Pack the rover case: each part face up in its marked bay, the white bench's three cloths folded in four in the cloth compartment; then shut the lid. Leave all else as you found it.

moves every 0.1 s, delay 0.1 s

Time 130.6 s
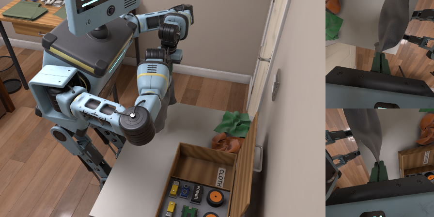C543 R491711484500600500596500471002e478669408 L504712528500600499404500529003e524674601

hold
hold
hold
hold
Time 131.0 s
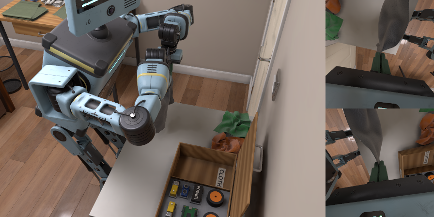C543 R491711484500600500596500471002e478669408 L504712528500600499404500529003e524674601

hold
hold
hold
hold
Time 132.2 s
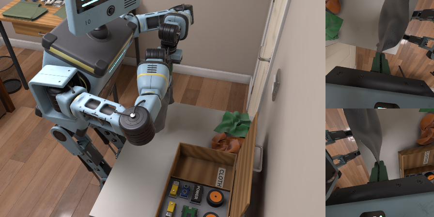C543 R491711484500600500596500471002e478669408 L504712528500600499404500529003e524674601

hold
hold
hold
hold
R500500499 L501500502
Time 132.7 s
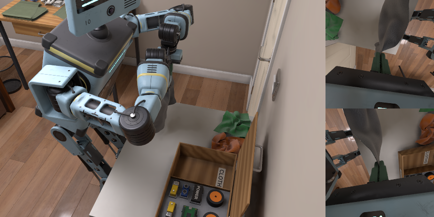C543 R491711484500600500596500471002e478669408 L504712528500600499404500529003e524674601

R499500497 L501500503
R499500495 L502500504
R498500494 L502500504
R499500495 L502500504
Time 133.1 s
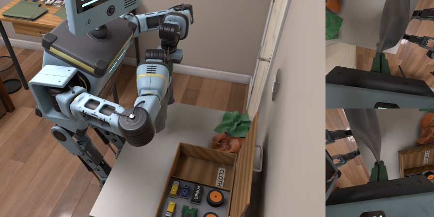C543 R490711482500600500596500471002e476669407 L504712530500600499404500529003e523674603

R499500496 L501500503
hold
hold
hold
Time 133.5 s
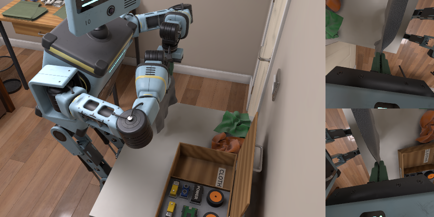C543 R490711481500600500596500471002e476669406 L505712531500600499404500529003e523674604

hold
hold
hold
hold
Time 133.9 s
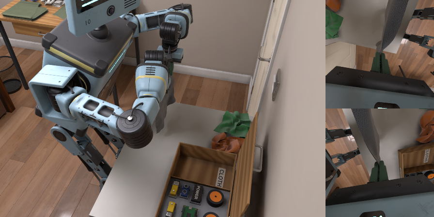C543 R490711481500600500596500471002e476669406 L505712531500600499404500529003e523674604

hold
hold
hold
hold
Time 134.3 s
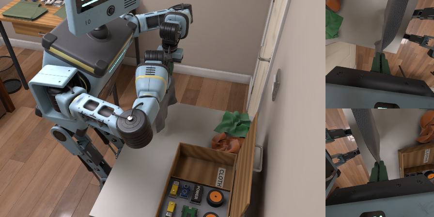C543 R490711481500600500596500471002e476669406 L505712531500600499404500529003e523674604

hold
hold
hold
hold
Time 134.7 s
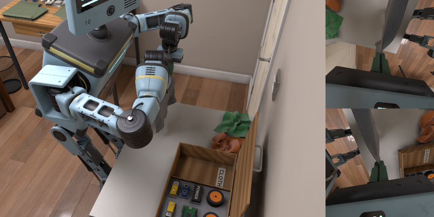C543 R490711481500600500596500471002e476669406 L505712531500600499404500529003e523674604

hold
hold
hold
hold
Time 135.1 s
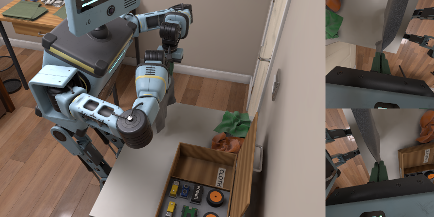C543 R490711481500600500596500471002e476669406 L505712531500600499404500529003e523674604

hold
hold
hold
hold
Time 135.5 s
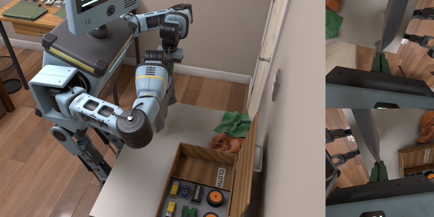C543 R490711481500600500596500471002e476669406 L505712531500600499404500529003e523674604

L500499501
R500500499 L501499502
R499500497 L501500503
R499500496 L501500503
R499500497 L500500502
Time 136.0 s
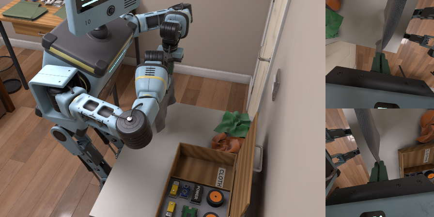C543 R490711480500600500596500471002e475669405 L505712532500600499404500528003e522674605

R499500498 L500500502
hold
hold
R500500499
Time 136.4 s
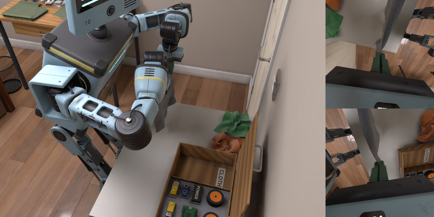C543 R489711479500600500596500471002e475669404 L505712532500600499404500529003e522674606

hold
hold
hold
hold
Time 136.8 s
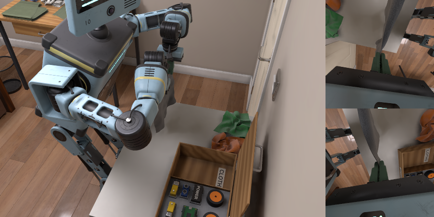C543 R489711479500600500596500471002e475669404 L505712532500600499404500529003e522674606

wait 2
R500500502 L501500503
R501501506 L502501507
R503503511 L503503512501500500500
R504504516 L504504517
R504505521 L504505521
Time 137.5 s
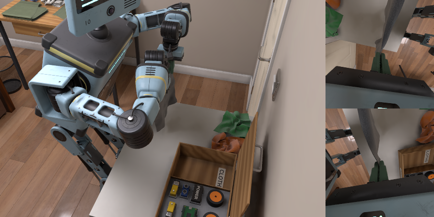C543 R490712483500600500596500471002e478670408 L506712535500600500404500529003e520675611

R505505524 L505505524
R505506526 L505505525
R506506525 L506506524
R508507521 L507507521
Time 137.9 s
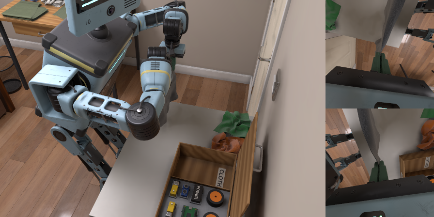C543 R492714494500600500596500471002e484671419 L508715546500600500404500529003e513677622

R510509517 L510508517
R513511510499500499500 L513510510501500500500
R516513504 L516512504
R519514499500500500500 L519514499
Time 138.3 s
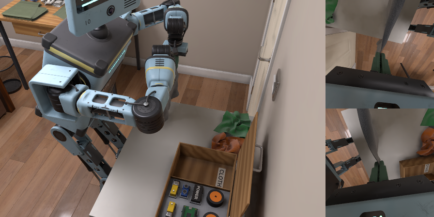C543 R496718500500600499596500471002e486672424 L512718552500600500404500529003e509679627

R520515495 L521515495
R521516493 L521516494
R521517493e499506498 L520516494e505504494
R521516494e500505500 L521515494
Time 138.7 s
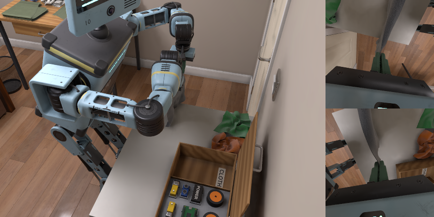C543 R505724498500600500596500471002e486676424 L521725550499600501404499529003e510682625

R521516494e500506500 L521515494
R521517493 L521516494
R521516493 L520516494
R520516494 L520516495
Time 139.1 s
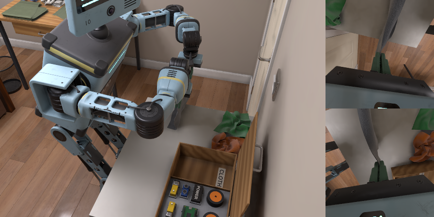C543 R515732495500600500596500471002e486680424 L531733547499600501404499529003e513685621

R520517494 L520516495
R520518494 L520517495
R519518494 L520517495
R519518494 L519517495
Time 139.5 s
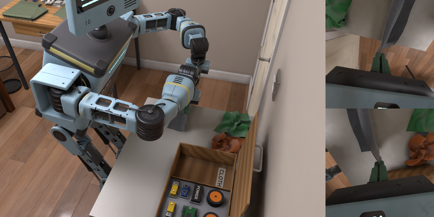C543 R524740492500600500596500471002e486684425 L540740545499600501404499529003e515689617

R519517494 L519517495
R517515494 L517515495
R514513495 L514512496
R509509497 L509508498
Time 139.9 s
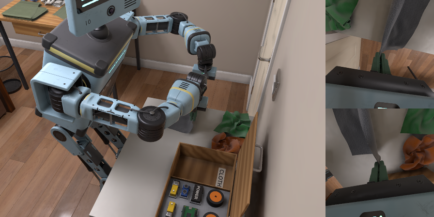C543 R532747490499600500596500471002e487688428 L548747542499600501404499529003e517692612

R506505498 L506505499
hold
L501501500
hold
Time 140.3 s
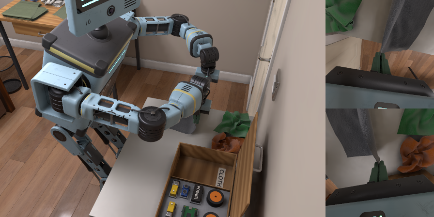C543 R534749489500600500596500471002e487688429 L550750542500600500404500529003e518692611

hold
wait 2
R498501501499500499500 L499500501500500499500
R495502502499500498500 L497501502500500498500
R491503505499501497500 L494503504499501497500
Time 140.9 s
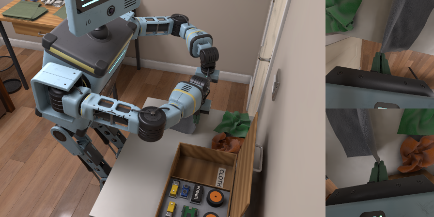C543 R534749490501600499596499471002e487688428 L550750542501600500404501529003e517692612

R488504507499501497500e499498497 L491505505499502496500
R485505509499501496500 L489506506499502496500
R484505509499501495500 L489506507499501495500
R483507509499502495500 L488508507499502495500
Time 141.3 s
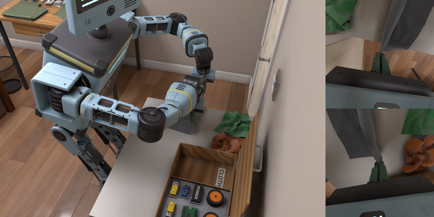C543 R528751493507600498595493469002e486688427 L546752544507600498405507531003e514693618

R483508509499502495500 L488509507498502495500e491499513
R484510509499502495500 L489510507498502495500
R485511509499502495500 L489510507499502495500
R485512509499501495500 L488512507499502495500
